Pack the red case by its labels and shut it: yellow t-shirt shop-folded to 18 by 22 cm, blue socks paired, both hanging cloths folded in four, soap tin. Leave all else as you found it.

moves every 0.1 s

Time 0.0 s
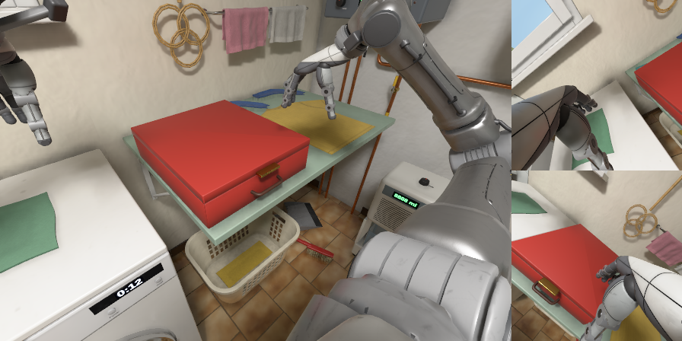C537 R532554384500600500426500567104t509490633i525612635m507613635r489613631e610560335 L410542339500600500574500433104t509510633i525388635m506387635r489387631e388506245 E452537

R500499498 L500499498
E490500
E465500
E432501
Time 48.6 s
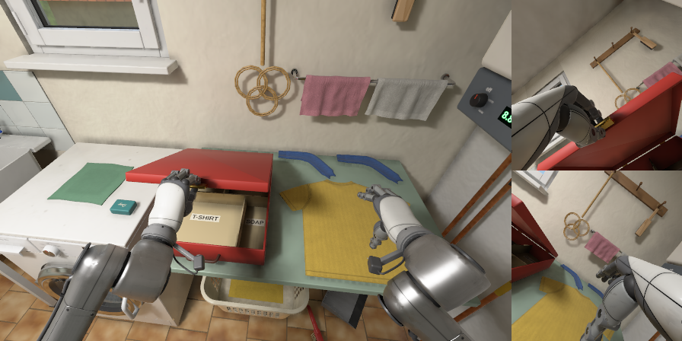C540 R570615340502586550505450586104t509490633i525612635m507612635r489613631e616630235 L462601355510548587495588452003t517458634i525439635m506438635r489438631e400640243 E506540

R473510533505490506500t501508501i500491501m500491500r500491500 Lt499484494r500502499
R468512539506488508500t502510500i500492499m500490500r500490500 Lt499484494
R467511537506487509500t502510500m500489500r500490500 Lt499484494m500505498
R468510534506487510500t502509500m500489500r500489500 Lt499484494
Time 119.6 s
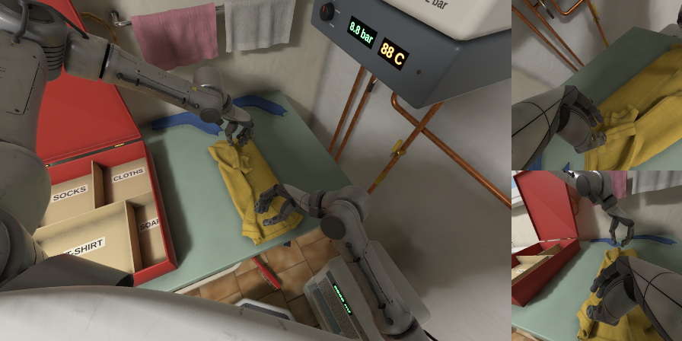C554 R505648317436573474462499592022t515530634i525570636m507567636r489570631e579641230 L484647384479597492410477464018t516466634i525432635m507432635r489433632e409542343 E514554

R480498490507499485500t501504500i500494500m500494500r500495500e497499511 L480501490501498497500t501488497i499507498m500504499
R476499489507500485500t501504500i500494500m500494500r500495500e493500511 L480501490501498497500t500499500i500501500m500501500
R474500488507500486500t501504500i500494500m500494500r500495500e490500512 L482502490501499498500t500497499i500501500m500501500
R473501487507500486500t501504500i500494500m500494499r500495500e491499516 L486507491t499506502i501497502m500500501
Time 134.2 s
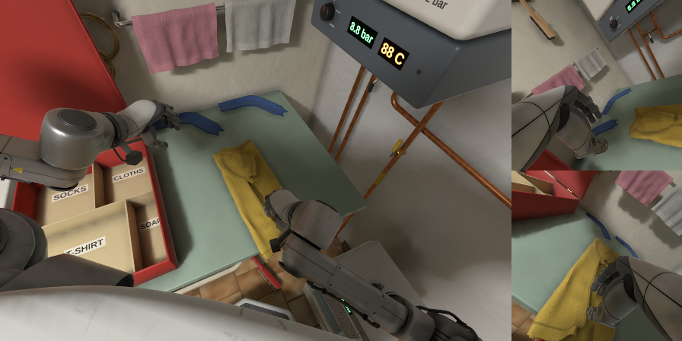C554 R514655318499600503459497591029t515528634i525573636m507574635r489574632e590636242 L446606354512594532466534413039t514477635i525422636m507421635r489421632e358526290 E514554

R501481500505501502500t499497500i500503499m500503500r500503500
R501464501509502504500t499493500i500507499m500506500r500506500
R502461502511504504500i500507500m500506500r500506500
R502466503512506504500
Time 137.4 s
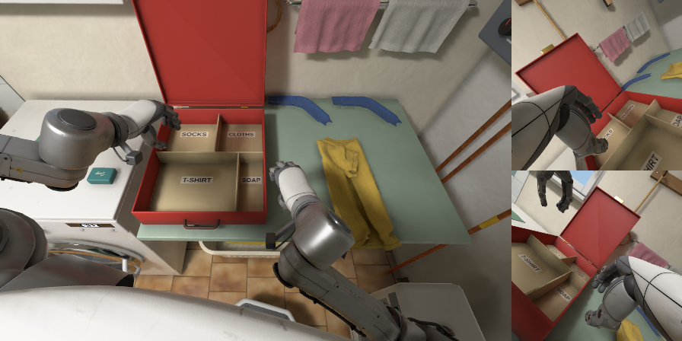C554 R516629327492591541482458589043t514521634i525580635m507580635r489581632e585639238 L446606354513594532466534413039t514477635i525422636m507421635r489421632e360526290 E514554

B477513546
B484509532
B492505517
hold
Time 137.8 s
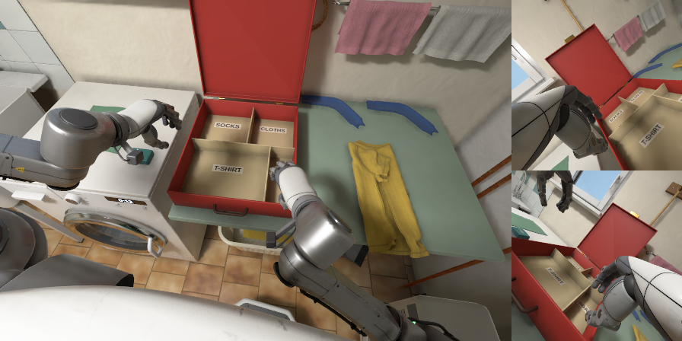C554 R517628328492591541482458589043t514521634i525580635m507580635r489581632e586639239 L447606355513594532466535413039t514477635i525422636m507421635r489421632e360526291 E514554

hold
hold
hold
hold
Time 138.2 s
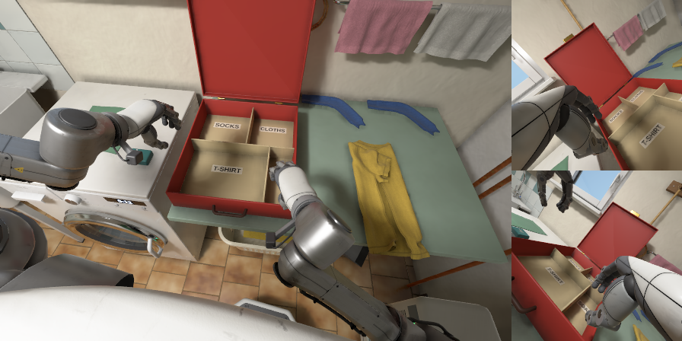C554 R516629327492591541482458589043t514521634i525580635m507580635r489581632e584639237 L446606354512594532466534413039t514477635i525422636m507421635r489421632e358526289 E514554

hold
hold
hold
R515494513498502500500 L494496500501499500500
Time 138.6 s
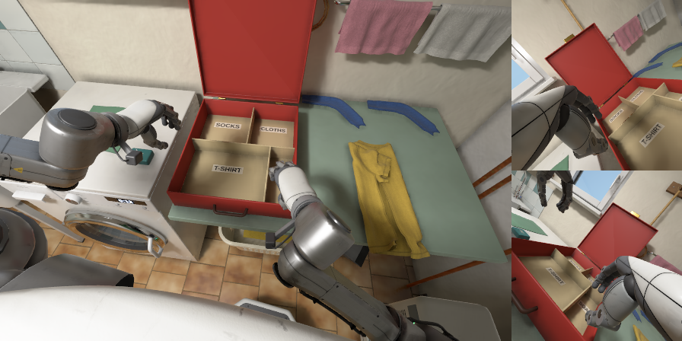C554 R516629327492591541482458589043t514521634i525580635m507580635r489581632e584639238 L446606354512594532466534413039t514477635i525422636m507421635r489421632e359526290 E514554

R528488525497505500500 L486494500501497500500t499504500i500496500m500496500r500496500
R534486529496506500500 L482493501501496500500t499507500i500493500m500493500r500493500
R535487529496506500500e514488527 L483493501501496500500t498510500i500490500m500490500r500490500
R537487529497506499500e516486526 L483493501501497500500t498511500i500489500m500489500r500489500
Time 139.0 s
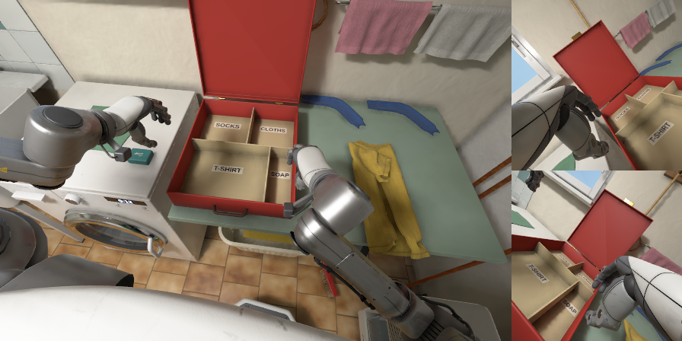C554 R529624339495593536488463592043t514521634i525580635m507580635r489581632e589635248 L439604355511593534470536412052t513483635i525415636m507415636r489415632e357522283 E514554

R538487528497506499500e515486524 L483493501501497500500t499509500i500491500m500491500r500491500
R538488526496506500500e515486522 L483493501502497499500t499506499m500495500
R538489525496506500500 L483493501502496499500
R539490525496506499500 L483493501501496500500
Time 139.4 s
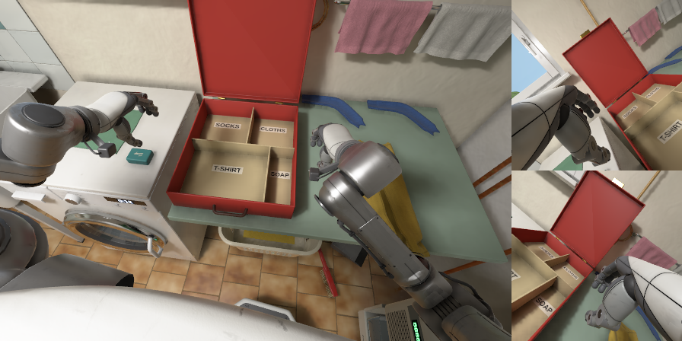C554 R545619351498595531496469595043t514521634i525580635m507580635r489581632e596629257 L431601356510593537475538411069t512492634i525407636m507406636r489406632e356518276 E514554

R540491524497506499500 L484493501501497500500
R541491523497506500500 L483492501501497500500
R542492521496506500500 L484492501501496500500
R543493520496504500500 L484493501502496500500
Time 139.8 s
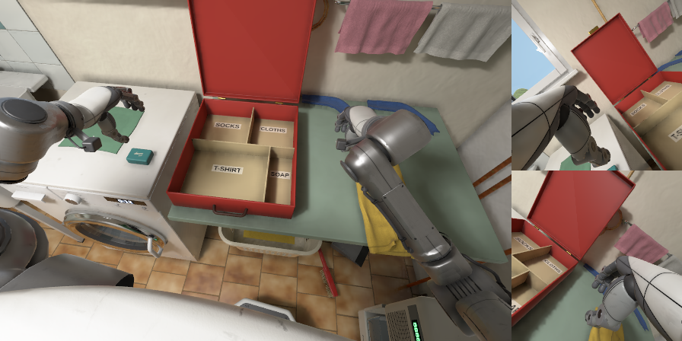C554 R563616361500597525504475597043t514521634i525580635m507580635r489581632e602622263 L424598357508592538479539410070t512492634i525406636m507407636r489406632e356515270 E514554

R543494520496503500500 L484493501502497500500
R544494519496503500500 L485494501501497500500
R544494517496503500500 L487494501501497500500
R544495516495503500500 L487494501501497500500
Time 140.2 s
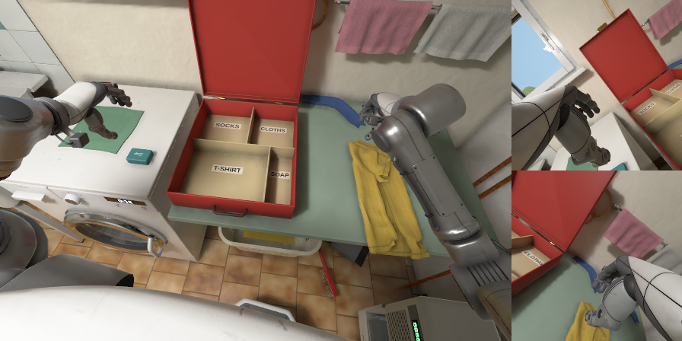C554 R581614369501598518509482598043t514521634i525580635m507580635r489581632e610615267 L417596359507591540484541410070t512492634i525406636m507407636r489406632e356512266 E514554

R544495515495502500500 L487494500501498500500
R543495513496502500500 L489495500501498500500
R541496511497503500500e515482505 L492496499501498500500
R534497509498502500500 L493496499
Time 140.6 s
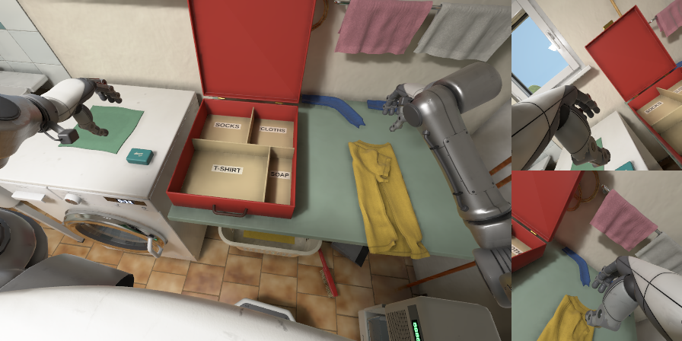C554 R600613375501599510512490599043t514521634i525580635m507580635r489581632e617607270 L412594359506591542487542410070t512492634i525406636m507407636r489406632e356511262 E514554

R525499506498501500500 L493496500500499500500
R514499502 L495498499500499500500
hold
hold
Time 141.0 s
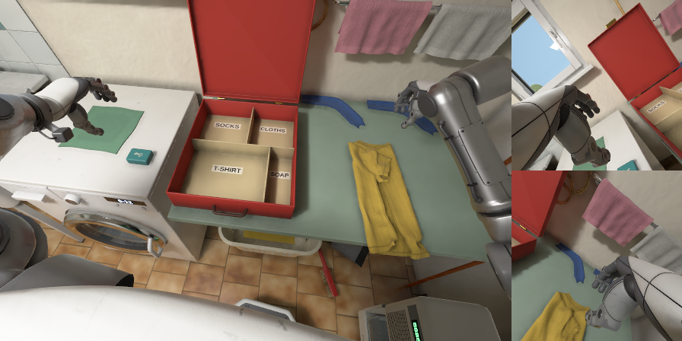C554 R606613377500600508513492599043t514521634i525580635m507580635r489581632e619604270 L410594360505591542488542410070t512492634i525406636m507407636r489406632e356510261 E514554

hold
hold
hold
hold
L502498498
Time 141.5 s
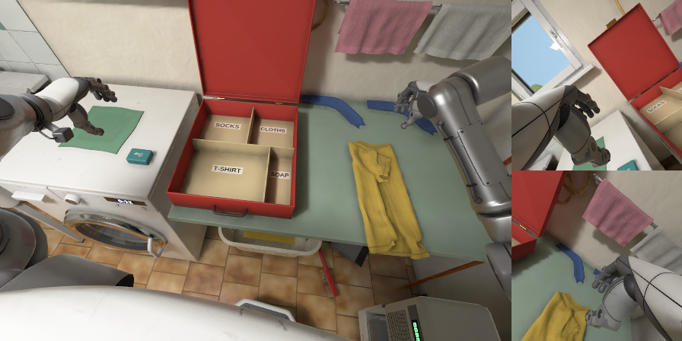C554 R606613377501600509513491599043t514521634i525580635m507580635r489581632e619604270 L410594360505591542488542410070t512492634i525406636m507407636r489406632e356510261 E514554

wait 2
L500499499
hold
R501501499 L501501499
R501506499e499506502 L501506498e499510502
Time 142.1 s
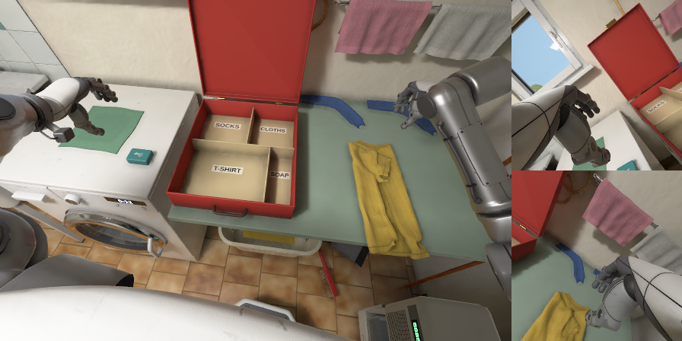C554 R606613377501600509513491599043t514521634i525580635m507580635r489581632e619604270 L410594360505591542488542410070t512492634i525406636m507406636r489406632e356510261 E514554

R500514499e500514502 L501513498e499518500
R500521498e500521501 L501520499e500523502
R501525499e499523500 L500525499e500524505
R501524499e498523500 L500524499e499524505
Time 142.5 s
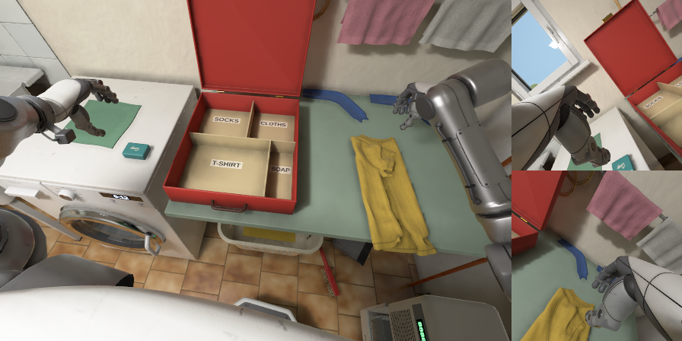C554 R606614377501600508513492599043t514521634i525580635m507580635r489581632e619604270 L410595360505591542488542410070t512492634i525406636m507406636r489406632e356510262 E514554

R501520499e499520501 L501520499e500522503
R500520498e499520501 L501520498e500521503
R500520498e499520501 L501519498e500521502
R501518499e499519502 L500518498e500521501
